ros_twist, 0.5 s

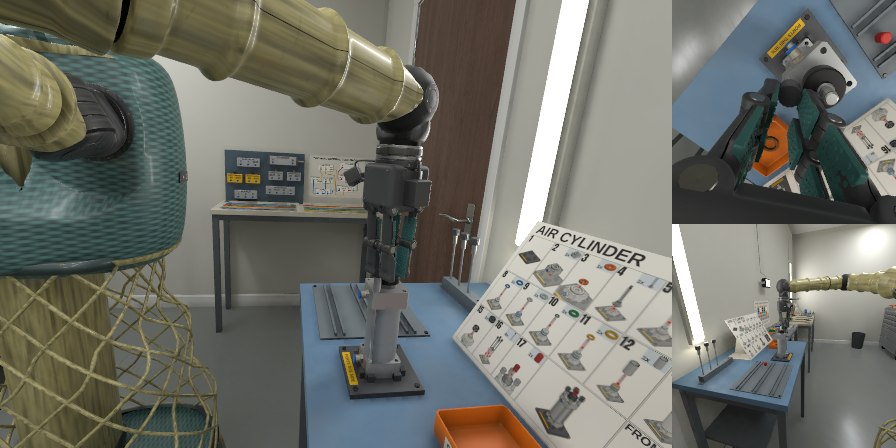R 623 -442 219, 0 0 -100, 87 49 0, 20. Base. Camera 471 -862 376, 16 96 -22, 99 -15 6

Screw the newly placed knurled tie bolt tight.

twist: {linear: {x: -0.033, y: 0.001, z: 0.000}, angular: {x: 0.00, y: 0.00, z: -1.91}}
gripper: {position: 0.012}
cmd_vel: {linear: {x: 0.000, y: 0.000}, angular: {z: 0.000}}
